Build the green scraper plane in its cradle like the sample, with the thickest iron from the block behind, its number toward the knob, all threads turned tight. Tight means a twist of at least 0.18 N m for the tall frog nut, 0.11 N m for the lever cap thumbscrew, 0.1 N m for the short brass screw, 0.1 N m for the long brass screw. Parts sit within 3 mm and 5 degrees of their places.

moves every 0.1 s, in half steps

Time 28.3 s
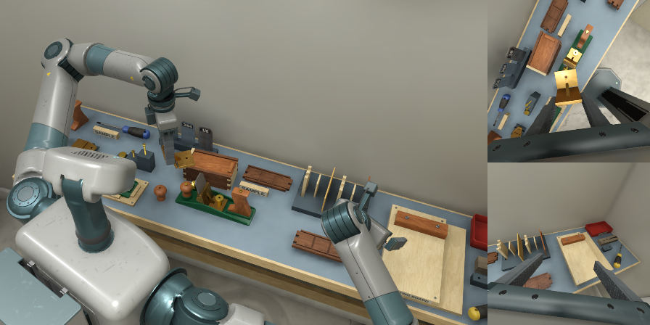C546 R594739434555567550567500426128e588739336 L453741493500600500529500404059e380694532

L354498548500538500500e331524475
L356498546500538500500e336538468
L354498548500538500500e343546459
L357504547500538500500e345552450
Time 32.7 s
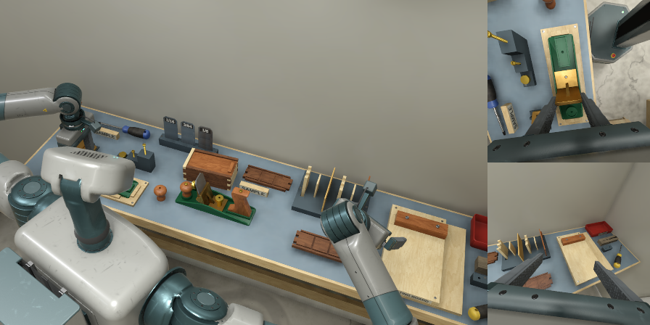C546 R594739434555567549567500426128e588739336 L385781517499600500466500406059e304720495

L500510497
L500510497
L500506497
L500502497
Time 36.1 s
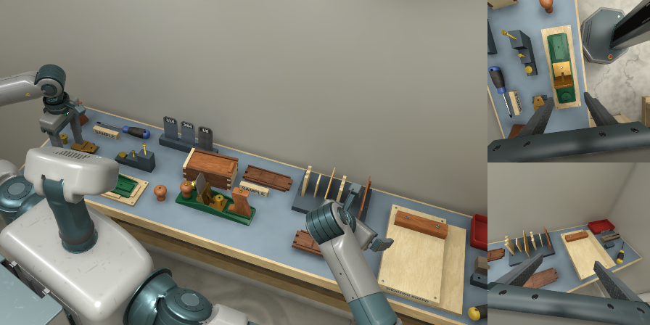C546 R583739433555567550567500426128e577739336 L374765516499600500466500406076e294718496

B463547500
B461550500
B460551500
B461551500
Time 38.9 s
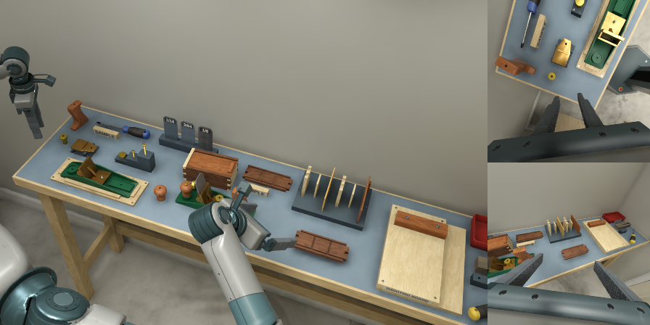C546 R527739432555567550567500426128e521738333 L345772546499600499522499402044e267720519

L567534579503458500500e577512541
L549544560503468500500
L528536535
L512522517
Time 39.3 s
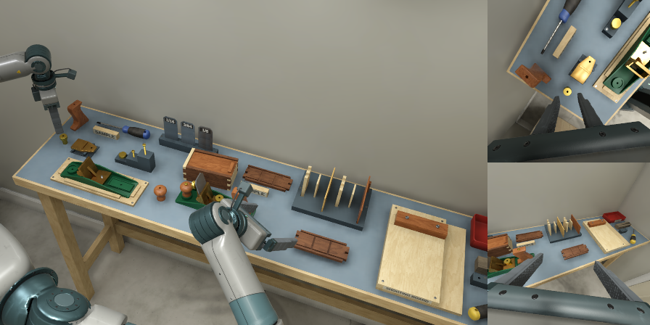C546 R527739432555567550567500426128e521739334 L355778557499600499541500409044e277723524

L502506504501496498500
L498500499501498498500
hold
hold
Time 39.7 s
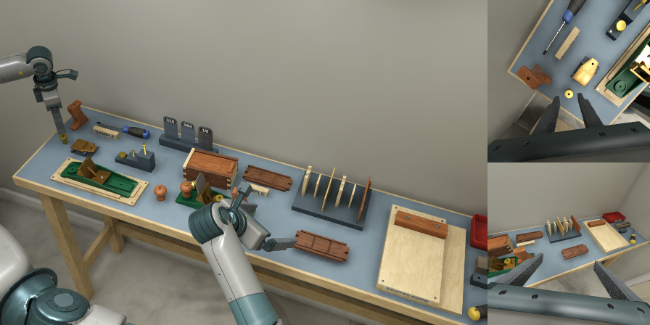C546 R527739432555567550567500426128e521739333 L355779558500600500542500409044e278723524

L501522498
L501544498
L500554497
L498548499
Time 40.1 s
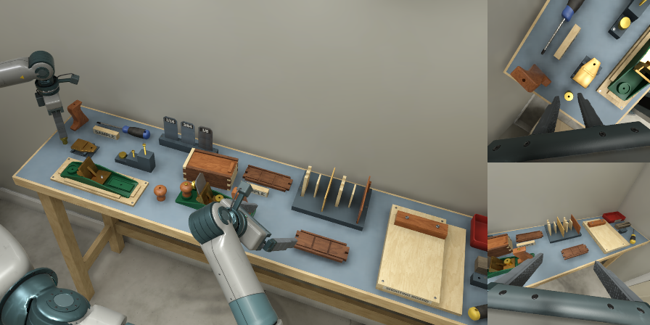C546 R527739432555567550567500426128e521739333 L355784558500600500542500409044e278725524

L500538497
L500528497
L500518497
hold
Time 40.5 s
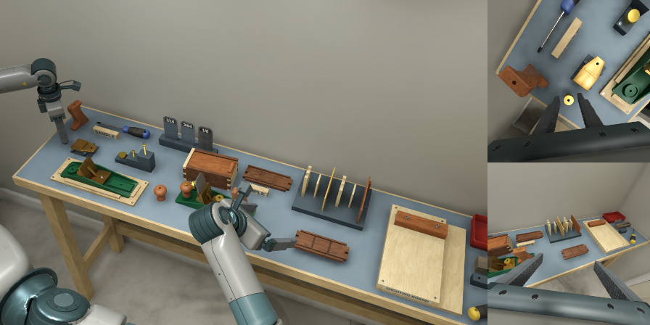C546 R527739432555567550567500426128e521739333 L355790557500600500542500409044e277727524

hold
L498498499500500500460
L498498499500500500460
L498498499500500500460
hold
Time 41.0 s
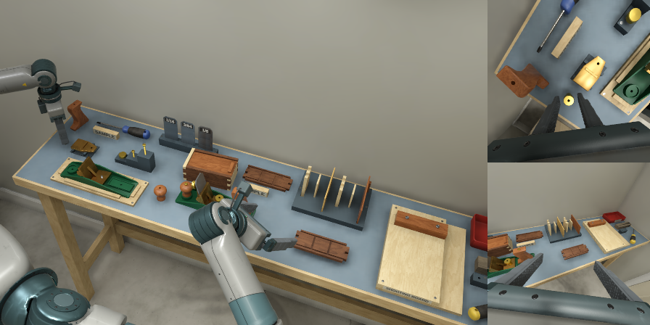C546 R527739432555567550567500426128e521739333 L355791558500600500542500409042e277727524

hold
L498498499501500498473
hold
hold
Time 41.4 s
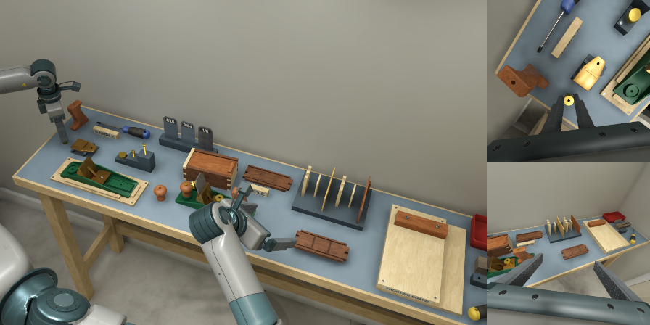C546 R527739432555567550567500426128e521739334 L355790558500600500542500409025e277727524

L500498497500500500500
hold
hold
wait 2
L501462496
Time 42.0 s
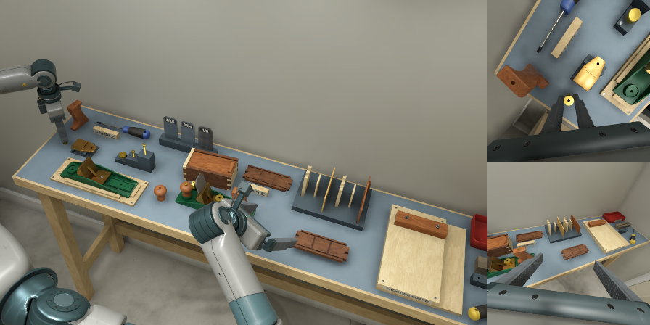C546 R527739432555567550567500426128e521739334 L355791557500600500542500409025e277727524

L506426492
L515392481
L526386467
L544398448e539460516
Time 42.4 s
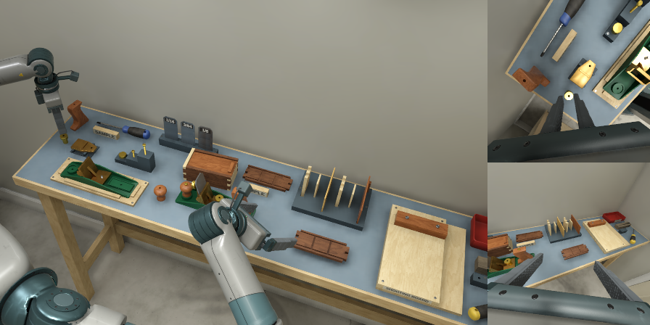C546 R527739432555567550567500426128e521739334 L358777555501600501542500409018e279723525

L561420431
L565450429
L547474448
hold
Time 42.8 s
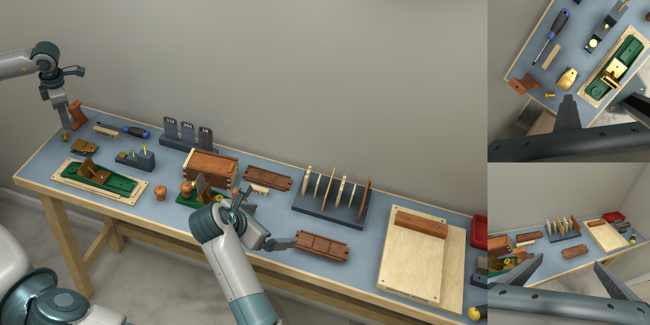C546 R527739432555567550567500426128e521739333 L366767546500600501542501409000e286718528

hold
hold
L497500500500498500540
L492504507497486500540
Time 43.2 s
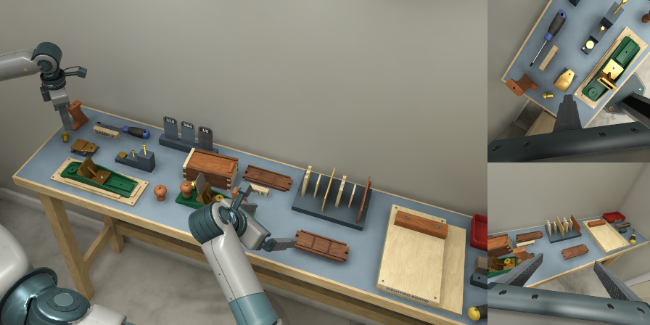C546 R527739432555567550567500426128e521739333 L368766544500600500543500409009e286718528

L489508514494472501532
L484512520492460501500
L483514522492456501500
L481514523492454501500
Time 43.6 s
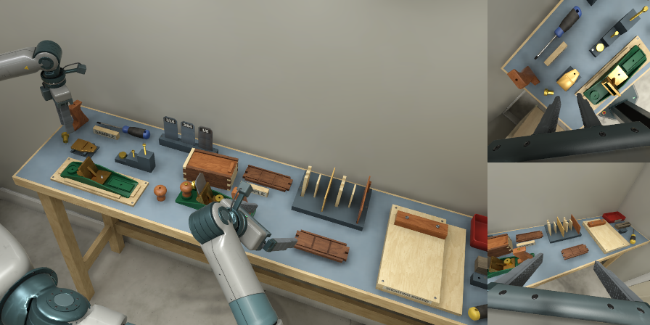C546 R527739432555567550567500426128e521739333 L366768547500600496558497419041e286719528

L481514523492454501500
L483512522492454501500
L483514522492454501500
L483514522492454501500
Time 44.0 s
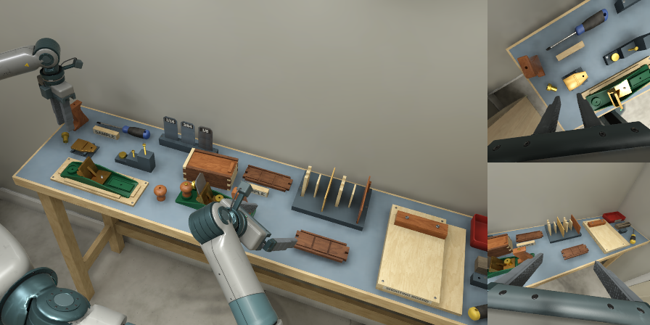C546 R527739432555567550567500426128e521739333 L363771551501600491577494437041e285721527

L481514523492454501500
L481514523490454503500
L481512523492454504500
L483514522491454505500
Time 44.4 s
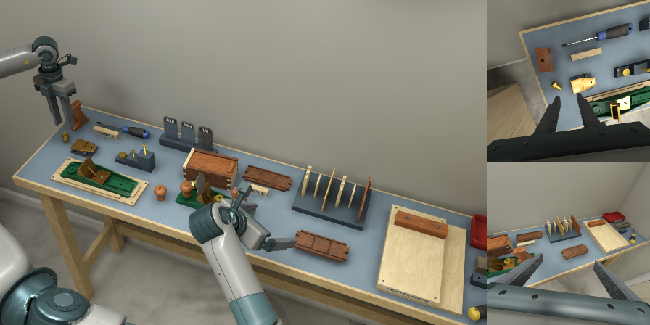C546 R527739432555567550567500426128e521739333 L361773554502599487590492457041e284722527

L483514522491454505500
L483514522491454505500
L481514523489454507500
L481512523489454507500
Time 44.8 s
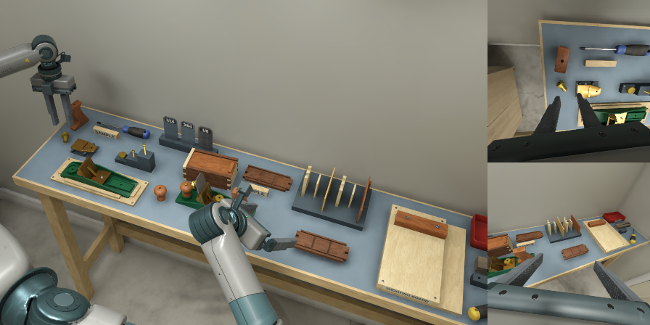C546 R527739432555567550567500426128e521739333 L358776559504598481599494485041e284723527

L483512525489454507500
L484512523489456507500e506496502
Re501506506 L484516520489456507500e507500503
L487528513492464507500
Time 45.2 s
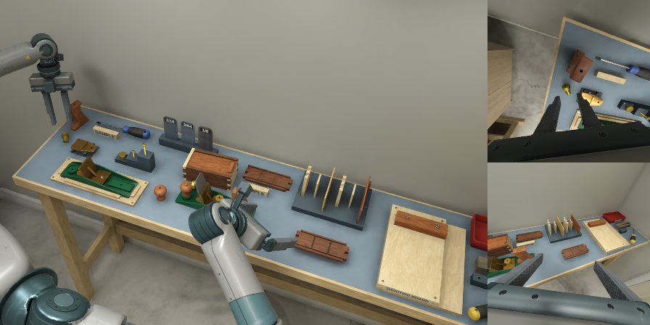C546 R527739432555567550567500426128e521739334 L355778563505597476599497511041e285723527

L492542504495472503500
L496538499498482503500
hold
hold
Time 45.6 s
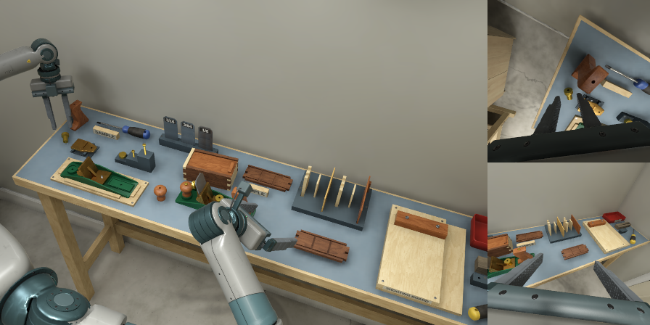C546 R527739432555567550567500426128e521739334 L354784564506596474597500524041e284725527

hold
hold
L502520491
L503542487
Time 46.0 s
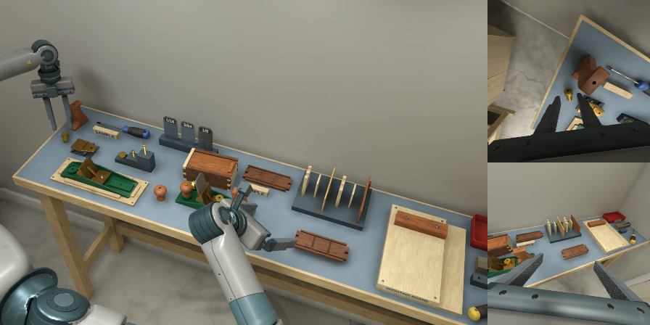C546 R527739432555567550567500426128e521739334 L355786563506596474597500525041e284725527

L502550484
L502544484
L502534488
L500526490
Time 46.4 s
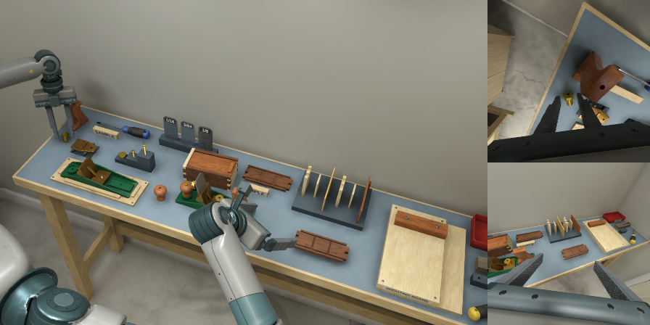C546 R527739432555567550567500426128e521739334 L355793561506596474597500524041e283729527

L501518493
hold
hold
L500498497500500500460
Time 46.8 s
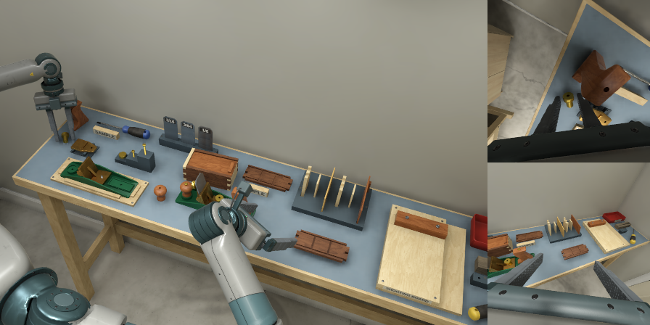C546 R527739432555567550567500426128e521739334 L355795561506596474597500524041e283730526

hold
hold
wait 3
L500464497504506495500
L498434496507510491500
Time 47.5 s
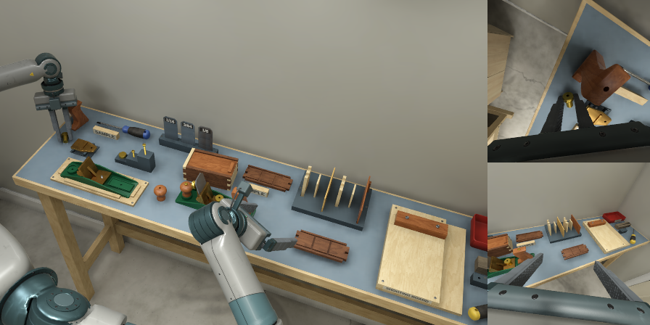C546 R527739432555567550567500426128e521739334 L355795561506596474597500524025e283729526

L498434493515518484500
L496458489520524478500
L496484486523530475500
L497494488522532472500
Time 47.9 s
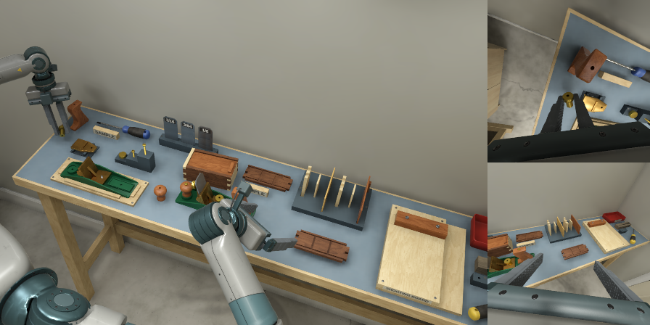C546 R527739432555567550567500426128e521739334 L355787560513597482599490514025e275727523

L498498486524532470500
L498498486525532472500
L498498486525532472500
L500498484525532472500
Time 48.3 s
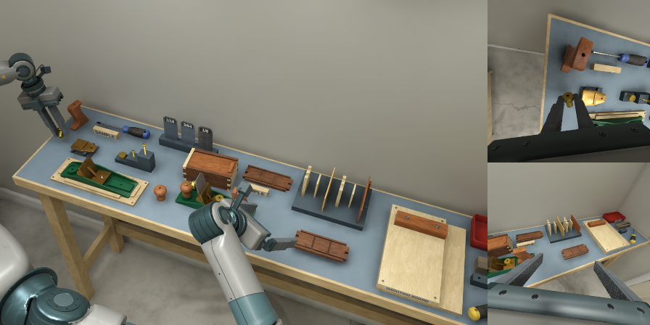C546 R527739432555567550567500426128e521739334 L355787558527596493596472490025e264727517

L500498484525532472500
L498496483525532472500
L498496483527530473500
L497496485527530473500
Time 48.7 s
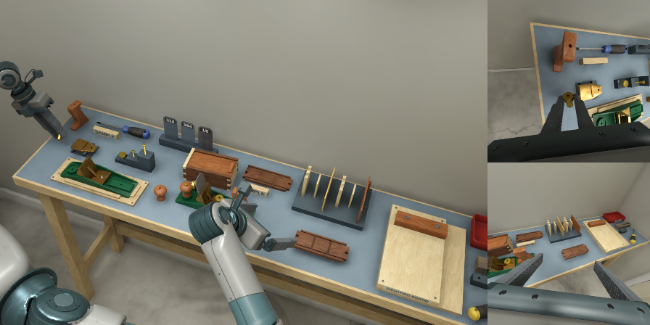C546 R527739432555567550567500426128e521739334 L355787556540592499588462472025e254727510

L497496485530530475500
L497494485533528475500
L498496483536528478500
L497496485536526480500
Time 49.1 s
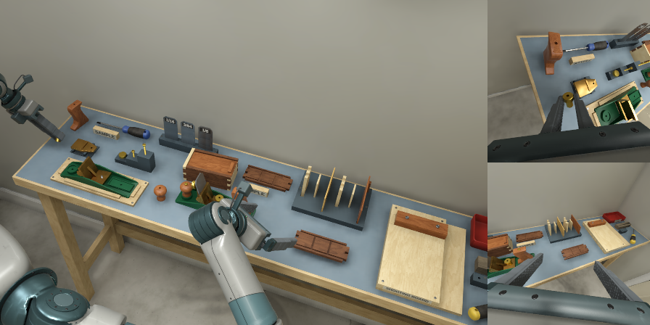C546 R527739432555567550567500426128e521739334 L354786553554584507574457448025e246725503

L497496485538524482500
L496494486539522483500
L496494486542522483500
L497494485542522483500
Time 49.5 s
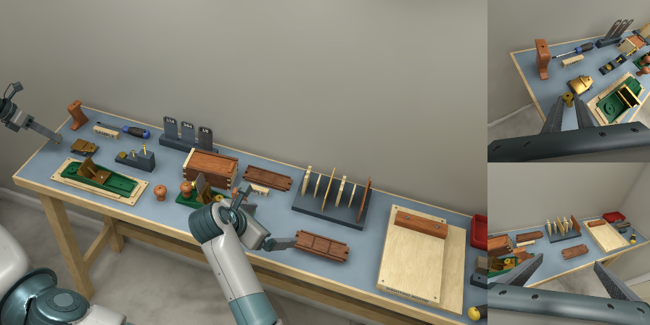C546 R527739432555567550567500426128e521739334 L354786551564575517562463430025e239722495

L495494483541520484500
L495494483541520484500
L495494483541520484500
L495492483541520484500
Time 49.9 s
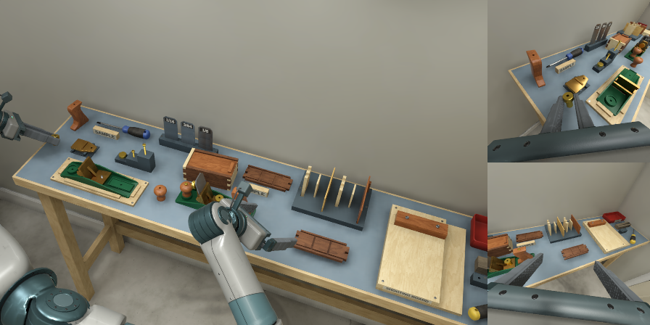C546 R527739432555567550567500426128e521739334 L353786549572565525551474418025e234719489

L495492483540520486500
L498494483538520484500
Re500504503 L497500485533516488500e487514482
L497510490529512490500
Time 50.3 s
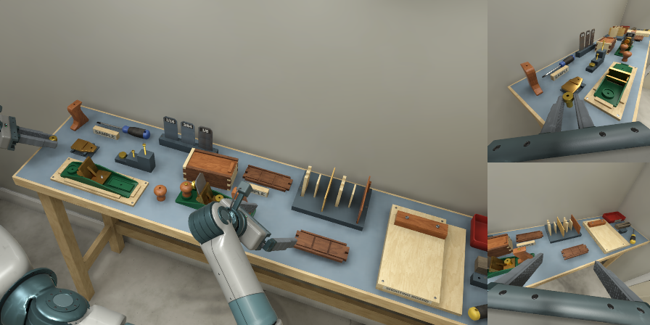C546 R527739432555567550567500426128e521739334 L353785546581551529538491408025e231718485

L496518492522510492500
L497518495517508495500
L498510496
hold
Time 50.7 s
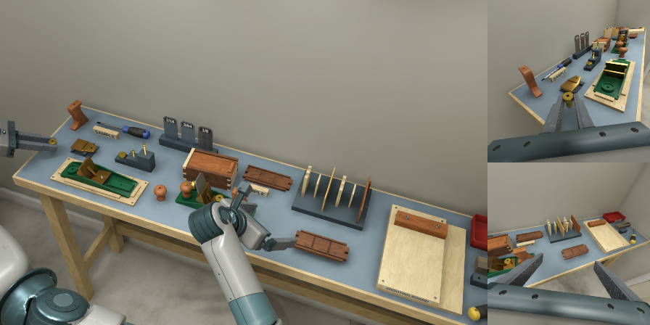C546 R527739432555567550567500426128e521740334 L352788546584545530534499406025e230723483

hold
hold
hold
L501512498
L501524498
